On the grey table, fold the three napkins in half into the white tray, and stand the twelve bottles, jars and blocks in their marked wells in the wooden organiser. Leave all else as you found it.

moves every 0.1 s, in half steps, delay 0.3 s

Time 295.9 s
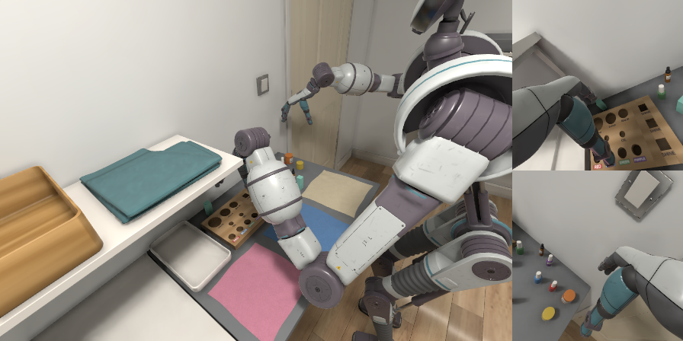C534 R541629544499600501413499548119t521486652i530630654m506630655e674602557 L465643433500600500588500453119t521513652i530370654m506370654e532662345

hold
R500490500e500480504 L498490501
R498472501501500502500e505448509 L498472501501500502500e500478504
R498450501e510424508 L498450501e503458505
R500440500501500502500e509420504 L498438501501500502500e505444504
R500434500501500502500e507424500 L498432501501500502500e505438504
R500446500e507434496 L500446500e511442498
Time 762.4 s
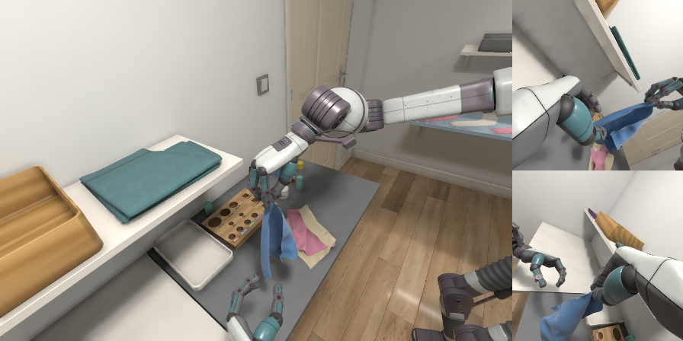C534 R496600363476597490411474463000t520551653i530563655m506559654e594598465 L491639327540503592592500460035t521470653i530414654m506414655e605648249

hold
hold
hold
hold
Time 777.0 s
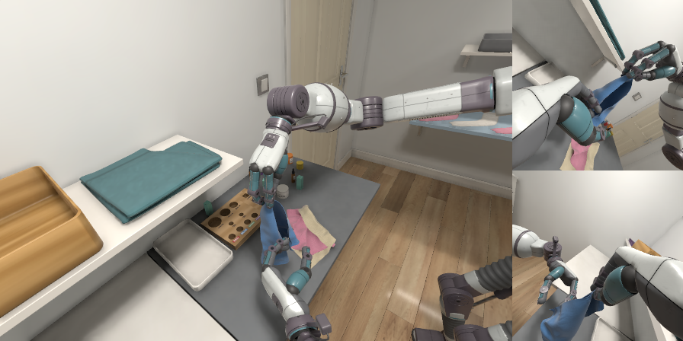C534 R496600363486597478448474418000t519551653i530561655m506560654e594596466 L512635351546503589589500454035t521470653i530415654m506415655e616654250

hold
hold
hold
hold
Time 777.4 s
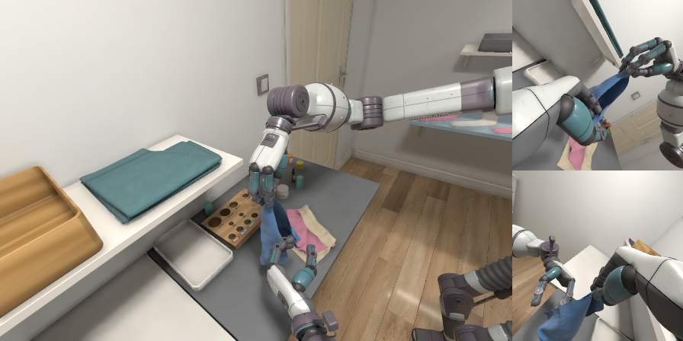C534 R496600363486597478448474418000t519551653i530561655m506560654e594596466 L515635351546503589589500454035t521470653i530415654m506415655e617654248

hold
hold
hold
hold
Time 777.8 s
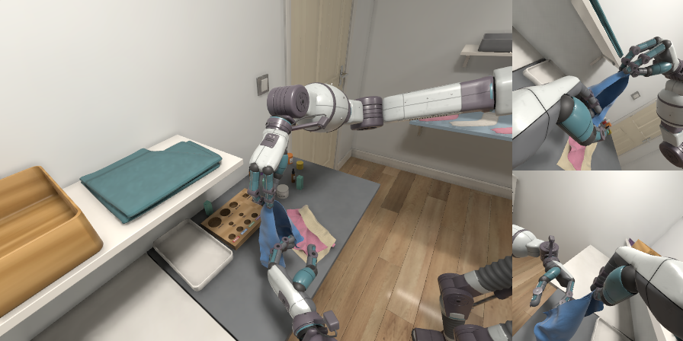C534 R496600363486597478448474418000t519551653i530561655m506560654e594596466 L515635351546503589589500454035t521470653i530415654m506415655e617654248

hold
hold
hold
hold
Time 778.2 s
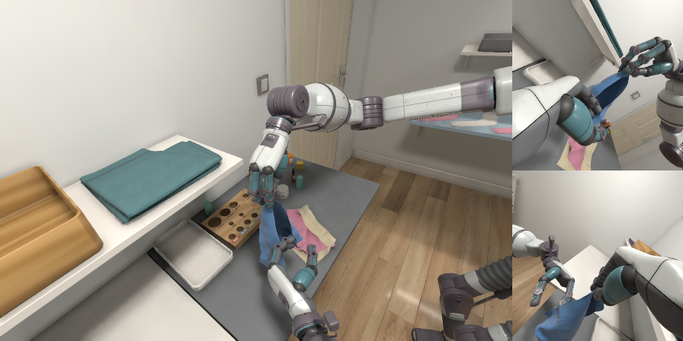C534 R496600363486597478448474418000t519551653i530561655m506560654e594596466 L515635351546503589589500454035t521470653i530415654m506415655e617654248

hold
hold
hold
hold
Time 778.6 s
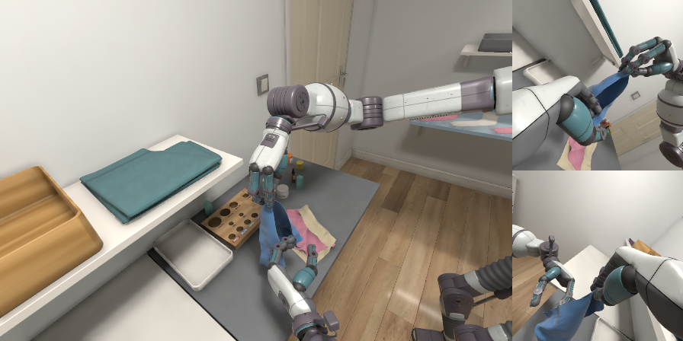C534 R496600363486597478448474418000t519551653i530561655m506560654e594596466 L515635351546503589589500454035t521470653i530415654m506415655e617654248

hold
hold
hold
hold
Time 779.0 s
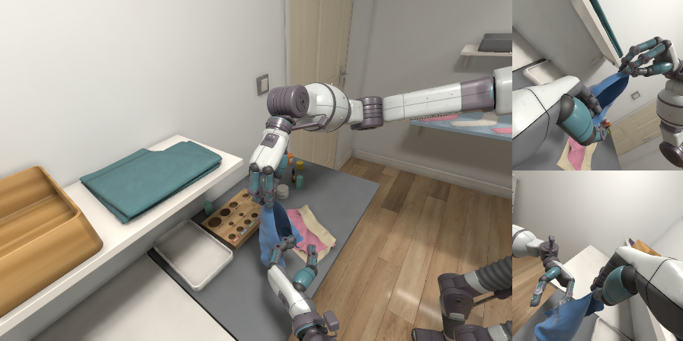C534 R496600363486597478448474418000t519551653i530561655m506560654e594596466 L515635351546503589589500454035t521470653i530415654m506415655e617654248

hold
hold
hold
L497500502t501499500
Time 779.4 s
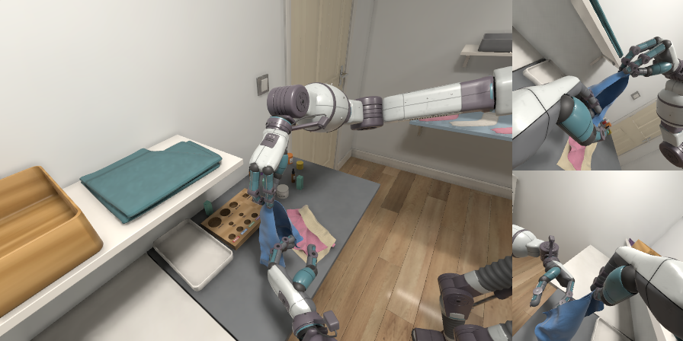C534 R496600363486597478448474418000t519551653i530561655m506560654e594596466 L515635351546503589589500454035t521470653i530415654m506415655e617654248

L496500505498502501500t501498500i500501500m500501500
L493500507498504501500t501496500
L492500510500504500500t500493498i500504499m500503499
L493500511500506500500t500499500i500499500m500501500
L496500512498506501500t500497500i500502500m500501500
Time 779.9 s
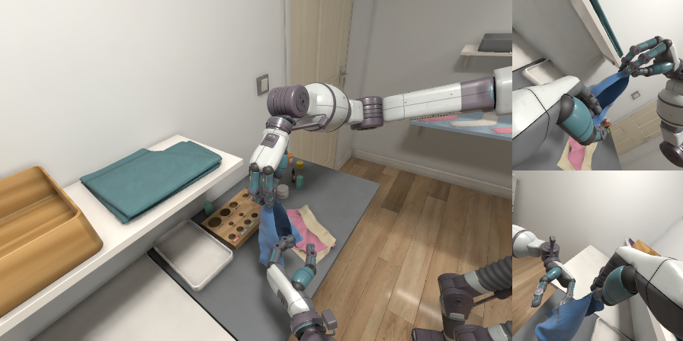C534 R496600363486597478448474418000t519551653i530561655m506560654e594596466 L514635352547504588588500453032t522468653i530415654m506416655e616654249

L497500511498506501500t500502501i500499501
L501502509500504500500t500501500i500499500
L501498509500504500500t500496499i500502499m500502499
L503500508t499500500i500502500m500501500
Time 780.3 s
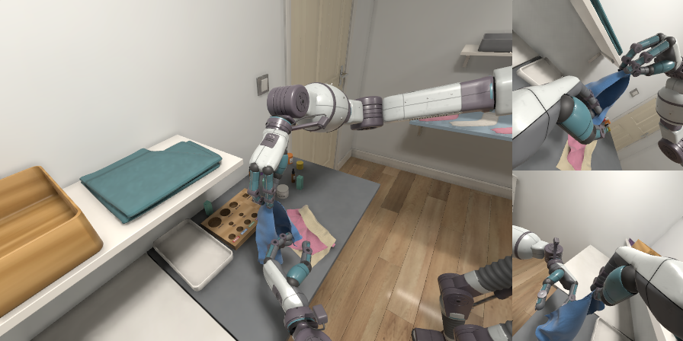C534 R496600363486597478448474418000t519551653i530561655m506560654e594596466 L513635355551504586586500449027t522464653i530417654m506417654e612653251

Lt500498500
Lt501494499i500504500m500502500
Lt500501500i500501500m500501500
hold
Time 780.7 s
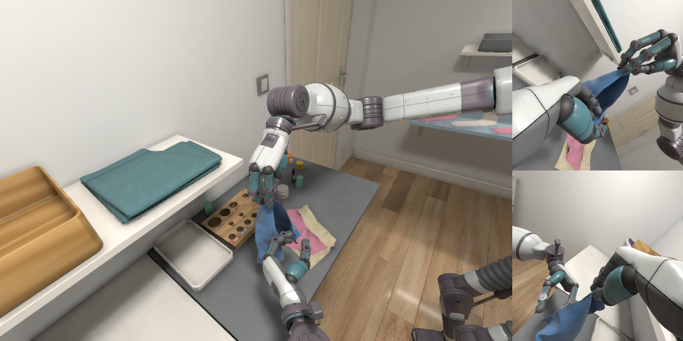C534 R496600363486597478448474418000t519551653i530561655m506560654e594596466 L514635356552504585585500448025t521464653i530418654m506418654e611653252

hold
hold
hold
hold
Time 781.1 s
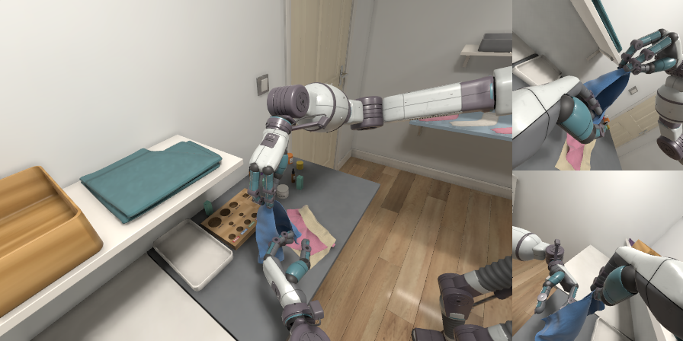C534 R496600363486597478448474418000t519551653i530561655m506560654e594596466 L514635356552504585585500448024t521464653i530419654m506419654e611653252

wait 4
L496496498
L492490495500498500500
L490484495500496500500
L490482495500496500500
L491478496502496499500
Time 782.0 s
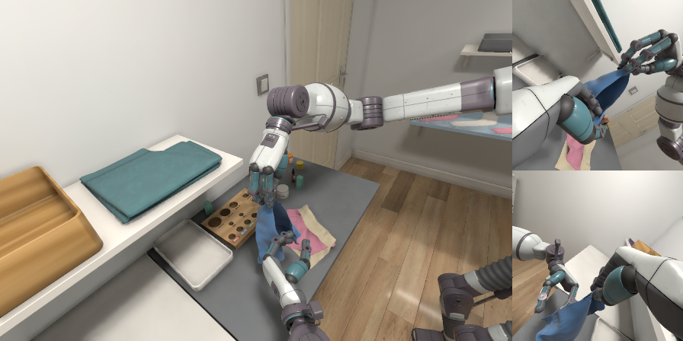C534 R496600363486597478448474418000t519551653i530561655m506560654e594596466 L513634355552504586586500448025t521464653i530419654m506419654e611653252

L493478500502494499500
L494476501500494500500
L497476502
L497480502500496500500
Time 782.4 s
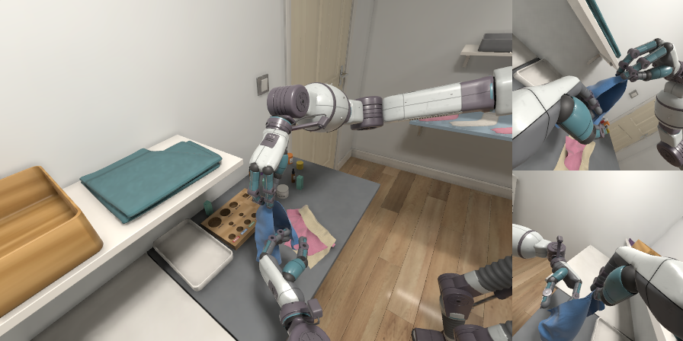C534 R496600363486597478448474418000t519551653i530561655m506560654e594596466 L511630355549503587587500451025t521464653i530419654m506419654e610652251

L498488501
hold
hold
hold
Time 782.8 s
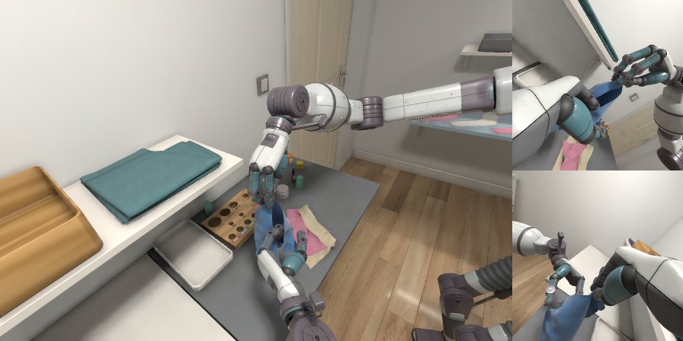C534 R496600363486597478448474418000t519551653i530561655m506560654e594596466 L510626355546504589589500454025t521464653i530419654m506419654e610651250

hold
hold
hold
hold
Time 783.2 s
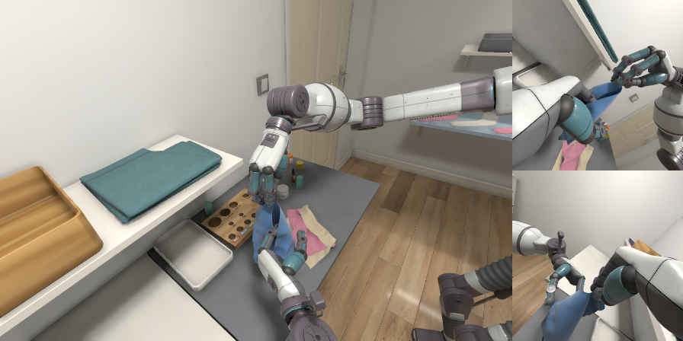C534 R496600363486597478448474418000t519551653i530561655m506560654e594596466 L510626355546503589589500454025t521464653i530419654m506419654e610651250

hold
hold
hold
hold
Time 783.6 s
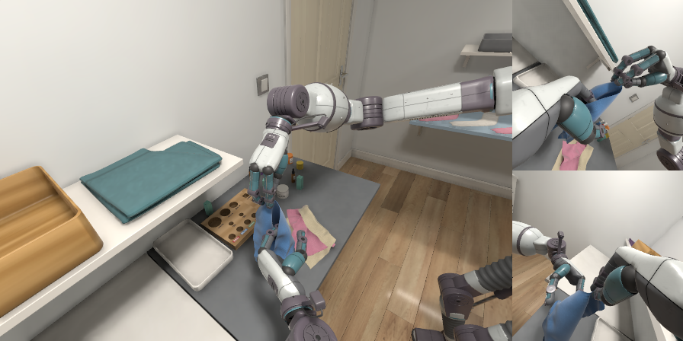C534 R496600363486597478448474418000t519551653i530561655m506560654e594596466 L510626355546503589589500454025t521464653i530419654m506419654e610651250

hold
hold
hold
hold
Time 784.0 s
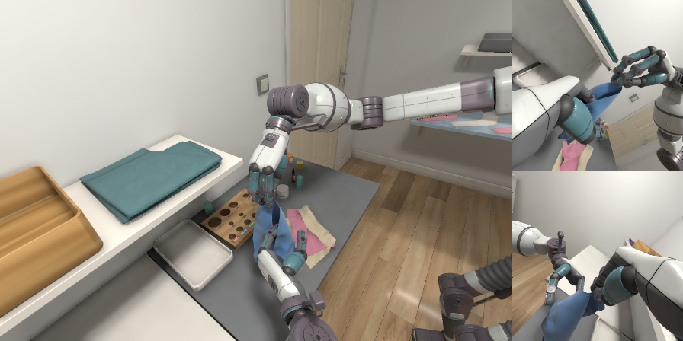C534 R496600363486597478448474418000t519551653i530561655m506560654e594596466 L510626355546503589589500454025t521464653i530419654m506419654e610651250

hold
hold
hold
hold
hold
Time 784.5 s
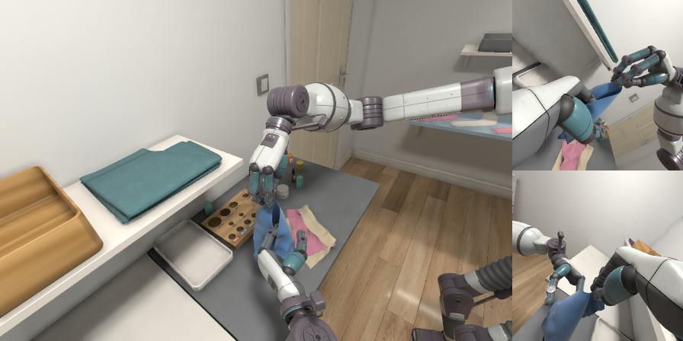C534 R496600363486597478448474418000t519551653i530561655m506560654e594596466 L510626355546503589589500454025t521464653i530419654m506419654e610651250

L499504498
L499510498
L501518497t500498500i500502500m500501500
L500522496t500500501i500501500
L500524496t500498500i500501500
L500524496t501493499i500504499m500502500
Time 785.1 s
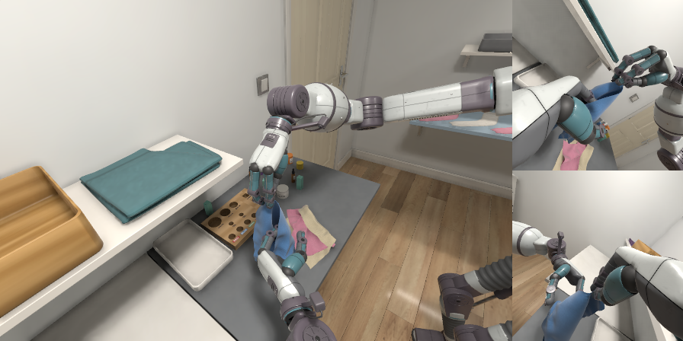C534 R496600363486597478448474418000t519551653i530561655m506560654e594596466 L510627355546503589589500454025t521464653i530419654m506419654e610652250

L500524496t500499500i500501500m500501500
L500522496t500502500i500499500
L501516497
L501512497m500499500
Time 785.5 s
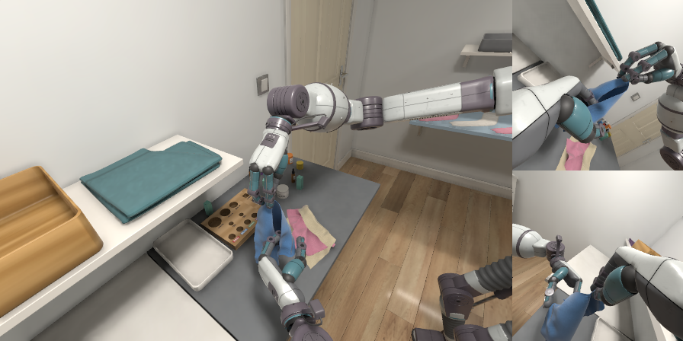C534 R496600363486597478448474418000t519551653i530561655m506560654e594596466 L510632354546503589589500454020t522462653i530421654m506421654e611653251

hold
hold
hold
hold
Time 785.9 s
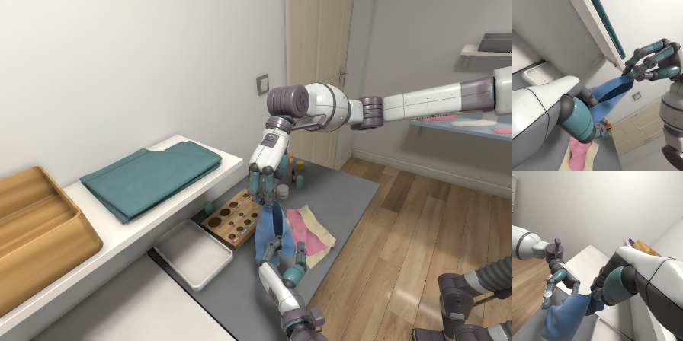C534 R496600363486597478448474418000t519551653i530561655m506560654e594596466 L510635353546503589589500454023t521464653i530420654m506421654e613654252

hold
hold
hold
hold
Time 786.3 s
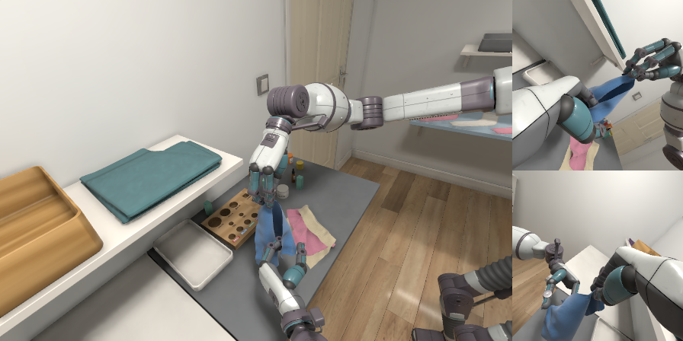C534 R496600363486597478448474418000t519551653i530561655m506560654e594596466 L510635353546503589589500454023t521464653i530420654m506420654e613654252

L498500501
L497500502t500496500i500503500m500504500
L495500503i500504500
L493500504t500496500m500504500
L493500504t500496500i500504500m500504500
